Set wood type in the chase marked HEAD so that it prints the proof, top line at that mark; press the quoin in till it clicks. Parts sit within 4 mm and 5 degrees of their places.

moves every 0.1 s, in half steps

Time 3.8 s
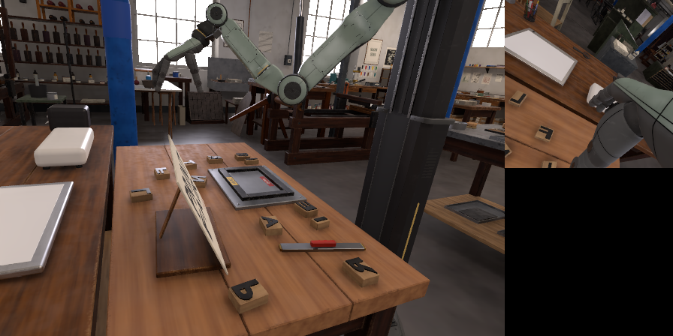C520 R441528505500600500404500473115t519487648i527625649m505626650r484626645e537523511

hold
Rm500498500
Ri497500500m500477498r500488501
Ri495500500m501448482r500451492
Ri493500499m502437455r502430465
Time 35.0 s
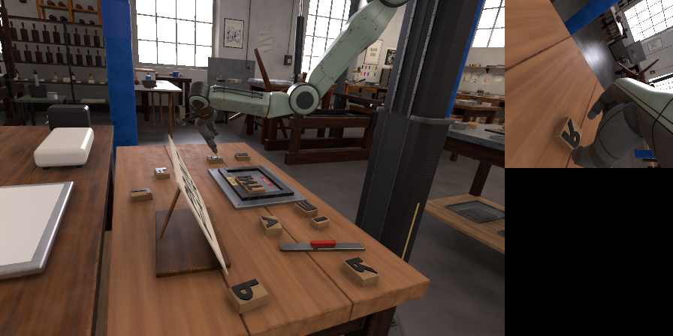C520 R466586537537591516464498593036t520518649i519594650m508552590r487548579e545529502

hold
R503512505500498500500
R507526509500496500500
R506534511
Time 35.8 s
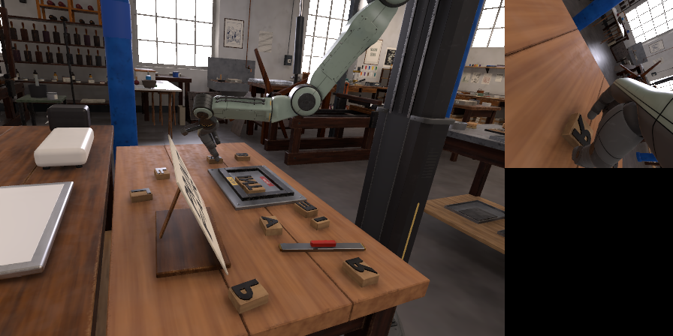C520 R468596540537591517463498593035t520519649i519593650m508552590r487548579e547530504

R506510503
Rt500504500i500495500
Rt500504500i500495500
Rt500504500i500495500
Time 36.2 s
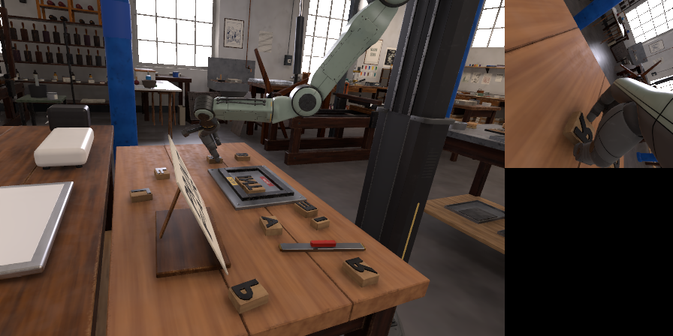C520 R468597540537591517463498593027t520524649i520588650m508552590r487548579e548531504

Rt500504500i500495500
Rt500503499m500500499
Rt500511498i501489498m500500497r500500497
R500496500t501518496i502483496m500499496r500500496
R500482498500498500500t501519496i503482495m500500496
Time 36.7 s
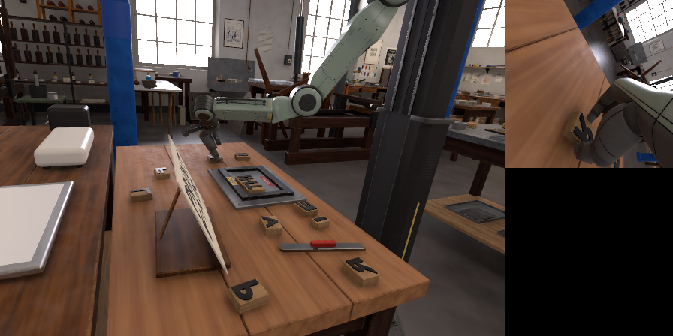C520 R468597540537591517463498593024t520526649i520585650m508552587r487548577e548531504

R503464496500494500500t502520496i503481496m500500496r500500497
R508450489500480500500i503481496m500500496r500500497
R511444482500466500500m500500496r500500497
R516452474500456500500m500500496r500501497
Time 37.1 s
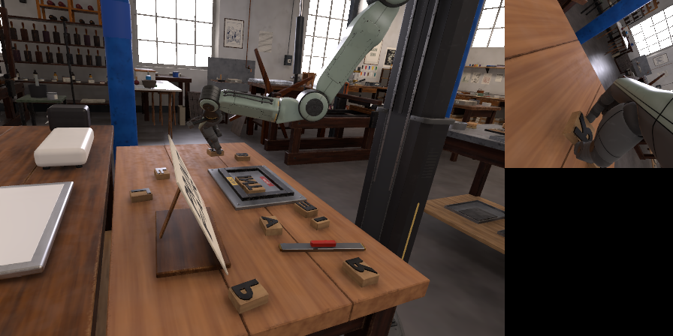C520 R469589539535592521453498588023t520526649i520585650m508552582r487548574e555535503

R521466471500448500500m500500496r500501497
R521482471502444498500
R521492471500444500500m500501497r500501497
R521496471500444500500
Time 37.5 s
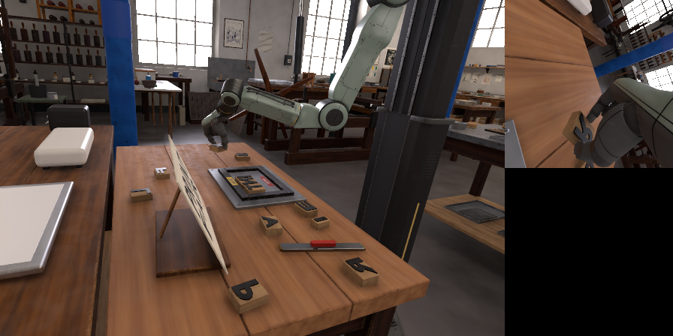C520 R473582532522591534419498558024t520526649i520585650m508553577r487550570e573542502

R523498471500442500500
R523500471498442500500m500501499r500502499
R521500473498444500500
R521500473500444500500
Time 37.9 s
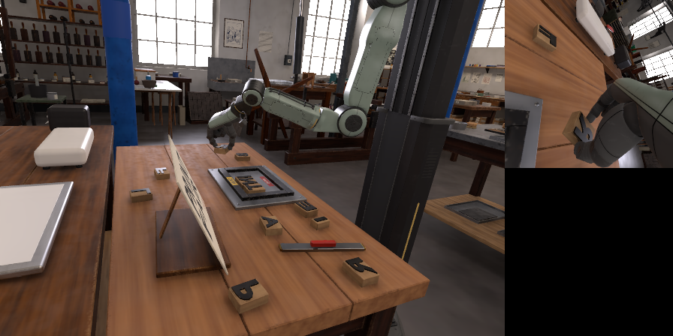C520 R477581527508591540403498523024t520526649i520585650m508554576r487551568e589545503

R523502473498444500500
R522504475498444500500
R520502475498442502500
R520502475498442500500
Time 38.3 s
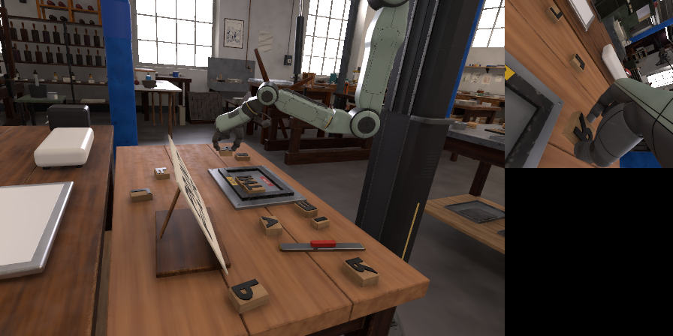C520 R481581520487591539404498474024t520526649i520585650m508554576r487552568e601545504

R520504475498444500500
R520506475498444500500
R520506477498442500500
R520504477498442498500
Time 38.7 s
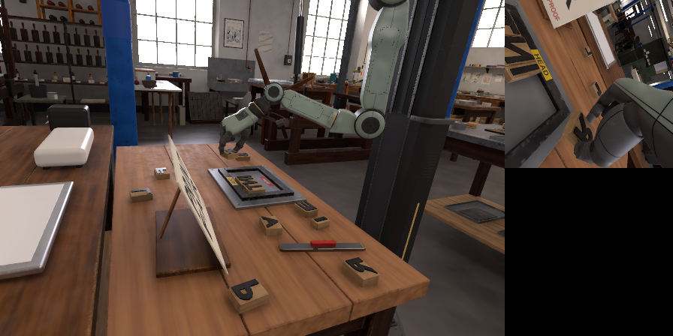C520 R485582514473591531420498440024t520526649i520585650m508554576r487552568e604545503

R520504477498442498500
R520506477498442498500
R518506477500444498500
R518504479500444498500
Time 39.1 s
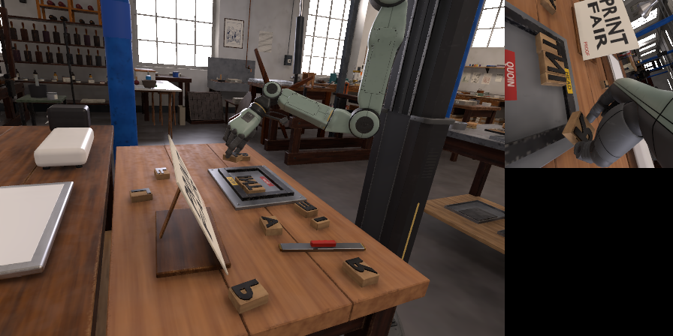C520 R489583508461591516459498409024t520526649i520585650m508554576r487552568e600545504

R518506479498442498500
R518506479498442498500
R518506477499442496500
R516504478499444496500
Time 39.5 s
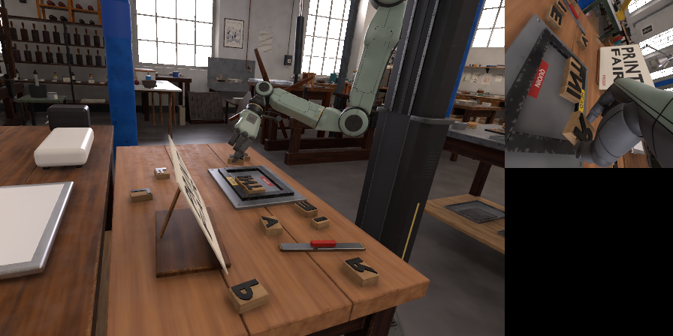C520 R493584502458591498502498400024t520526649i520585650m508554576r487552568e592545507

R516504478501444496500
R513504482500454498500
R508504487500466498500
R505502493501480496500
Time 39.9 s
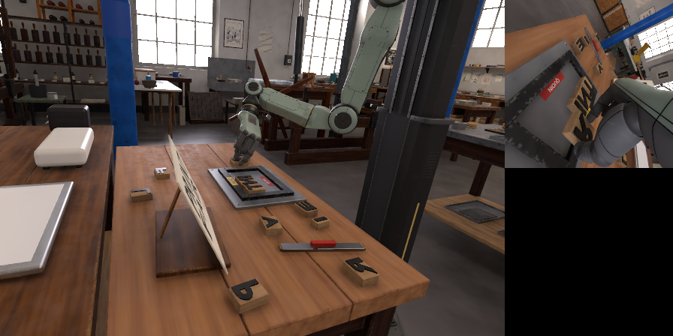C520 R496585497462591484536499407024t520526649i520585650m508554576r487552568e583544509

hold
hold
R502502500
R498512498498500498500
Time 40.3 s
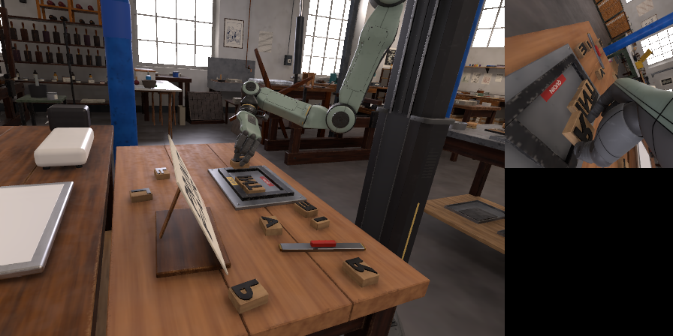C520 R496585497463591483539498408024t520526649i520585650m508554576r487552568e582544509

R494524497
R494530497498500498500
R498530500
R500524500
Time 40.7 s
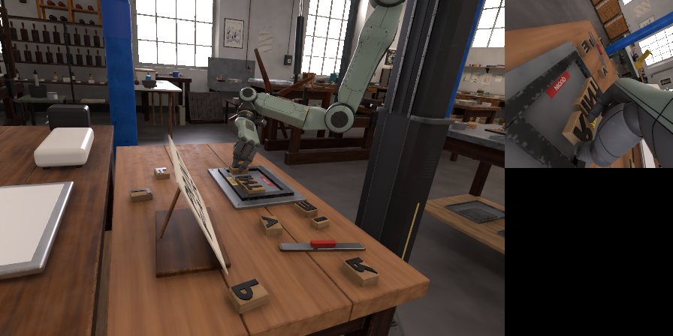C520 R495591496465592482539496408024t520526649i520585650m508554576r487552568e581543509

R498518500t502515497i502486497
R498512498t500505499i500495499
R498506498t500499500i500501500
R500502500
